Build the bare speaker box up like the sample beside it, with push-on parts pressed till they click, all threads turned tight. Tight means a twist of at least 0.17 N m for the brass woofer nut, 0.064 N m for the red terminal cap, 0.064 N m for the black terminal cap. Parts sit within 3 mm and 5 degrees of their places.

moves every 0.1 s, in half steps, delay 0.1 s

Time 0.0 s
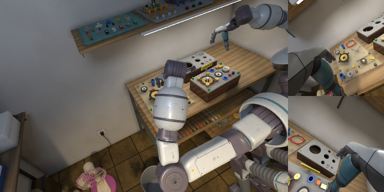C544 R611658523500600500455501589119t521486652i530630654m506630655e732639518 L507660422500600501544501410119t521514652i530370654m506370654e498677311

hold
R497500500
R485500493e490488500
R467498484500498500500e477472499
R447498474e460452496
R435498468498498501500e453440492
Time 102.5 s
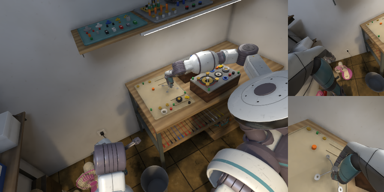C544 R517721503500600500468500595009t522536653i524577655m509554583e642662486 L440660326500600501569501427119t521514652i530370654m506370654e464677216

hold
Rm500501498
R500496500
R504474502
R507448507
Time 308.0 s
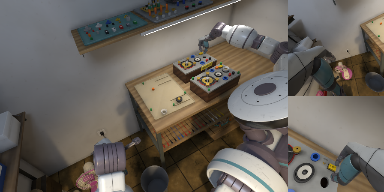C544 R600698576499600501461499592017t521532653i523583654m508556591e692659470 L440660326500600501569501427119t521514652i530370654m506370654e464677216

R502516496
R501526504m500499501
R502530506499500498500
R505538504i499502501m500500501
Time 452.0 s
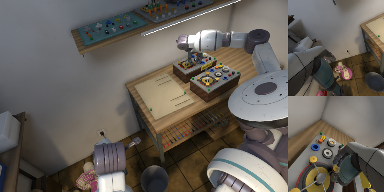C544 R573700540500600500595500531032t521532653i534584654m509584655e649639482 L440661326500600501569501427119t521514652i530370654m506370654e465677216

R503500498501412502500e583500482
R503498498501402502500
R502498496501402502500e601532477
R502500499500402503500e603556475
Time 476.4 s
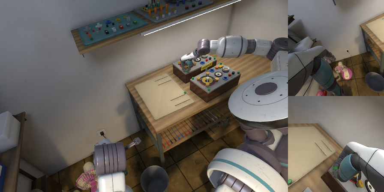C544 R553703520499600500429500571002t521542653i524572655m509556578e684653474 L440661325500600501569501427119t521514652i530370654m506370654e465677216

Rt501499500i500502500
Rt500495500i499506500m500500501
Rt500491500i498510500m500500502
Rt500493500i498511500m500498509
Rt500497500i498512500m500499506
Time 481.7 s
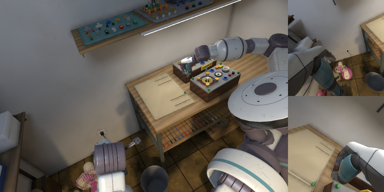C544 R547696496499600502458497591011t522536653i523581655m509554593e677647476 L440660326500600500569501427119t521514652i530370654m506370654e464677216

R487592448495522496500
R491596467496514498500
R497582485e477520509
R499558496e491510504
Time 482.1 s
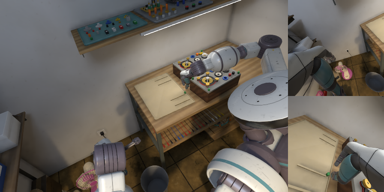C544 R545715486500600500471500596011t522536653i523580655m509554593e667649480 L440661326500600500569501427119t521514652i530370654m506370654e464677216

R500530500500500500500e497508502
hold
R500500500
hold
R500502500t500501500i500498500
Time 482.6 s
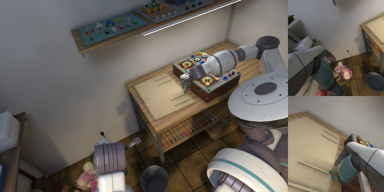C544 R545721485500600500471500596011t522536653i523580655m509554593e666651481 L440661326500600501569501427119t521514652i530370654m506370654e464677216

R500514500t500503499i500497499
R500526503t500506499i501494499m500500497
R500530503t499500500i500499500m500501500
R501526502t500502500i500498500m500500499
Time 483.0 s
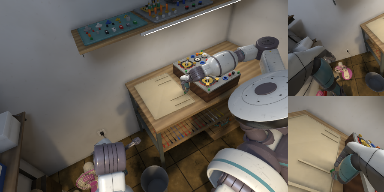C544 R545724486500600500471500596005t522540652i524576654m509554591e666652481 L440661326500600501569501427119t521514652i530370654m506370654e464677216

R500518500t500498501i500503501m500500502
R500512500
R500508500
hold
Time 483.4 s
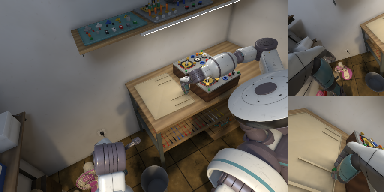C544 R545728486500600500471500596008t521538653i524578655m509554593e665654481 L440661326500600501569501427119t521514652i530370654m506370654e464677216

hold
Rt500502500i500498500
Rt500506500i500494500
hold
Rt500505500i501494500
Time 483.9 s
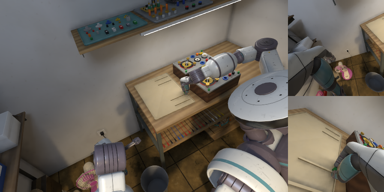C544 R545728486500600500471500596003t522541653i524575655m509554593e665654481 L440661326500600501569501427119t521514652i530370654m506370654e464677216

Rt500501500i500498500
Rt500504498i501495498m500500499
Rt501507497i501492497m500499496
hold
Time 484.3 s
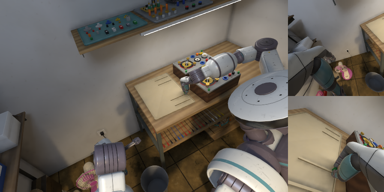C544 R545728486500600500471500596001t521542653i524573655m509554592e665654481 L440661326500600501569501427119t521514652i530370654m506370654e464677216

R500498500t501508498m500500496
R500494500m500500496
R500488500m500500496
R500482500m500500496e502488499
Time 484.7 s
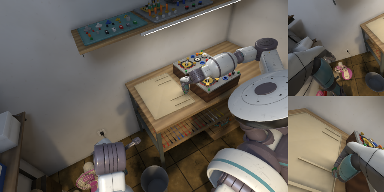C544 R545727486500600500471500596000t521543653i524572655m509554587e665654481 L440661326500600501569501427119t521514652i530370654m506370654e464677216

R500478500e503488500
R500472500t501507498m500500496e500488497
R500472500e503490498
R500480500m500500496e503490498
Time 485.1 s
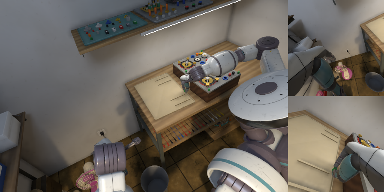C544 R545722486500600500471500596000t521543653i524572655m509554583e666652481 L440661326500600501569501427119t521514652i530370654m506370654e465677216

hold
R500498500
Rt502507498m500502499
R500496503
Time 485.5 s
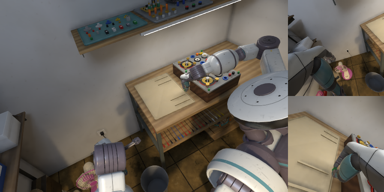C544 R545721486500600500471500596000t521543653i524572655m509554580e666650480 L440660326500600501569501427119t521514652i530370654m506370654e464677216

R496480515
R494460533
R493446559
R489440581
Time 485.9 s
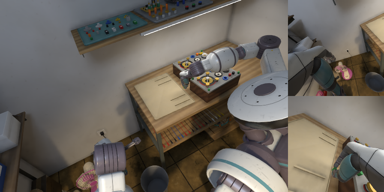C544 R544715491500600500471500596001t521543653i524572655m509556579e667649480 L440661326500600501569501427119t521514652i530370654m506370654e464677216

R489444594498502501500e494484499
R488450600e490480500
R487454603e484482502
R486460601e481490504
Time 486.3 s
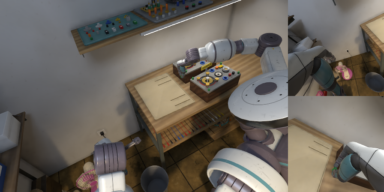C544 R542703511500600498472502596001t521543653i524572655m509556579e666646480 L440661326500600501569501427119t521514652i530370654m506370654e465677216

R486460604503502500500e476488505
R487466605e470492507
R485468606e463488507
R485474606
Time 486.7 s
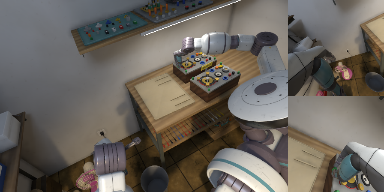C544 R539695533500600498473502596001t521543653i524572655m509556579e660644481 L440660326499600501569501427119t521514652i530370654m506370654e464677216

R485486606
R488502600
R490522569
R496536532e490508503
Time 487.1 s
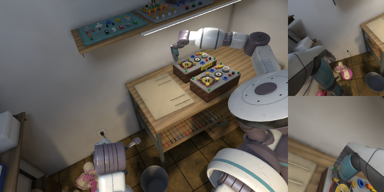C544 R536693554501600498473502596001t521543653i524572655m509556579e650643483 L440661326499600501569501427119t521514652i530370654m506370654e465677216

R499528508
R500510500
hold
hold
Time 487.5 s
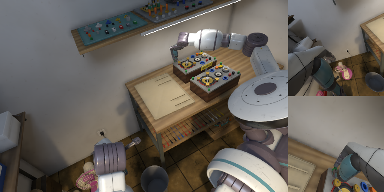C544 R535698556500600499473501596001t521543653i524572655m509556579e649644483 L440661326500600501569501427119t521514652i530370654m506370654e464677216

hold
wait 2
R501502502
hold
hold
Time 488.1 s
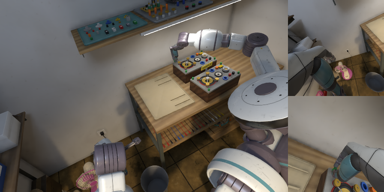C544 R535698557500600500473500596001t521543653i524572655m509556579e649644483 L440661326500600501569501427119t521514652i530370654m506370654e464677216

hold
R499504498t503511497i502490497
R499510498t503515496i502486496
R500512500i502486495
R500510500i502485495
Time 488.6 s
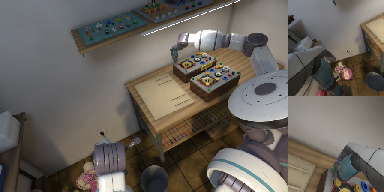C544 R535699557500600500473500596000t522544653i524572655m509556579e649645484 L440661326500600501569501427119t521514652i530370654m506370654e464677216

R500510500
R500510500
R499514498
R497516500
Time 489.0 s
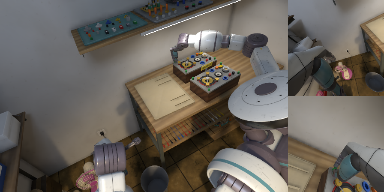C544 R535700557500600500473500596000t522544653i524572655m509556579e649646484 L440661325500600501569501427119t521514652i530370654m506370654e464677216

R501516502
R504516502
R504516502
R500516500500500500500
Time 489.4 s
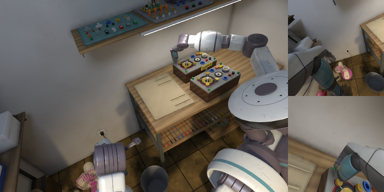C544 R535701556500600500473500596000t522544653i524572655m509556579e649646484 L440661325500600501569501427119t521514652i530370654m506370654e464677216

hold
hold
R498514501
hold
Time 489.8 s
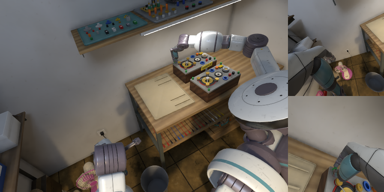C544 R536701556499600500473500596000t522544653i524572655m509556579e649646484 L440661325500600501569501427119t521514652i530370654m506370654e464677216

Rt502511497i502489497
Rt501504499i501496499
Rt500499500i500501500
hold
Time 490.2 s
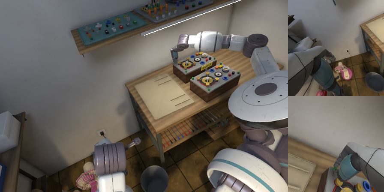C544 R536701556499600500473500596000t522544653i524573655m509556579e649646484 L440661325500600501569501427119t521514652i530370654m506370654e464677216

Rt500499500
Rt500499500i499501500
Rt500498500i499503500
Rt500494500i499508500m500499503
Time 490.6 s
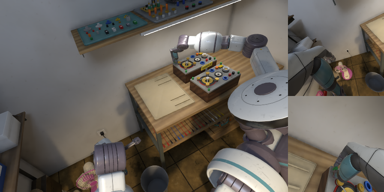C544 R535703557500600500473500596003t521541653i524574655m509556579e649647484 L440661326500600501569501427119t521514652i530370654m506370654e464677216

Rt500493500i499506500m500498505
Rt500496500m500499509
Rm500501506
Rm500500504
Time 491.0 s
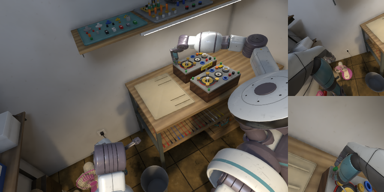C544 R535703557500600500473500596012t521535653i523580655m509554584e649647484 L440661326500600501569501427119t521514652i530370654m506370654e464677216

R500498500m500500503
R500488500m499500503
R500476500503500500500
R499468496510500503500m500500503
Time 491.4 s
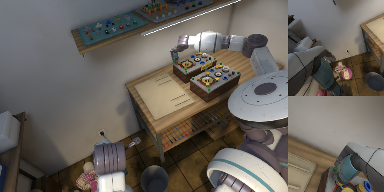C544 R535702557500600500473500596012t521535653i523580655m509554590e649646484 L440661326500600501569501427119t521514652i530370654m506370654e464677216

R501470494516500506500
R502482496512500503500m500500502
R502494499
hold
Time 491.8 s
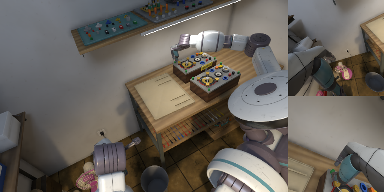C544 R535696556497600508473491596012t521535653i523581655m509554592e652646483 L440661325500600501569501427119t521514652i530370654m506370654e464677216

Rt500502500i500497500
Rt500505500i501494500
hold
Rt500504500i501494500
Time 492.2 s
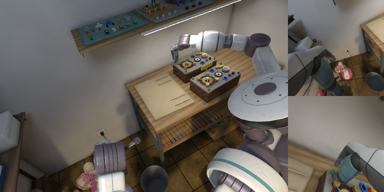C544 R535696556497600508473491596009t521537653i523578655m508555593e652646483 L440661326500600501569501427119t521514652i530370654m506370654e464677216

Rt500504500i500494500
Rt500504500i500494500
Rt500504500i501494500
Rt500504500i501494500
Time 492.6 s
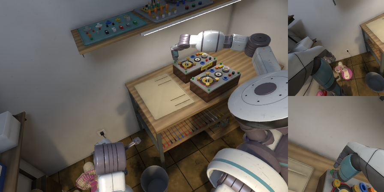C544 R535696556497600508473491596000t521542653i524571655m508555593e652646483 L440661326500600501569501427119t521514652i530370654m506370654e464677216

Rt500504500
Rt500504500
R500502500t500504500
R500506500t500505500e497492500
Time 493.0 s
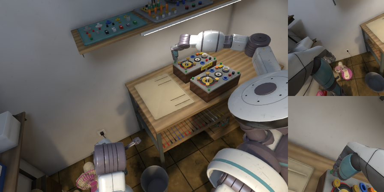C544 R535696556497600508473491596000t522547653i525566655m508555593e652646483 L440661326500600501569501427119t521514652i530370654m506370654e464677216

R500512500t500504499i500495499e502496499
R500514500t501511496i502487496m500500497
R501520502t500505498i501493498m500499496
R502522503t501507497i502492497
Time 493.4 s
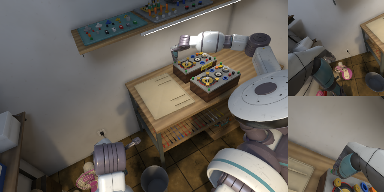C544 R535698556497600508473491596000t521549653i525565655m508555592e652645483 L440661326500600501569501427119t521514652i530370654m506370654e465677216

R502530503t502518494i503481493m500500496
R502538506t503528488i505471486m500500496
R502544506i506470486m500500496
R503552508t503524490i505473488m500500496
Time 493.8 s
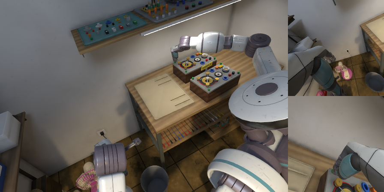C544 R535699556496600509473490596000t521551652i525564655m508554587e652646483 L440660325500600501569501427119t521514652i530370654m506370654e465677216

R504558509t504526488i505471486m500500496
Rt504526489m500500496
R505558511i505471486m500500497
Rm500501497
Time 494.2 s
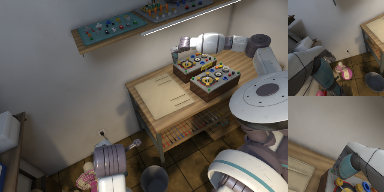C544 R535700556496599510473490596000t521550652i526563655m508554582e653647483 L440660324499600501569501427119t521514652i530370654m506370654e465677216

hold
R504548509m500502499
R503536508
R502520506e496498501
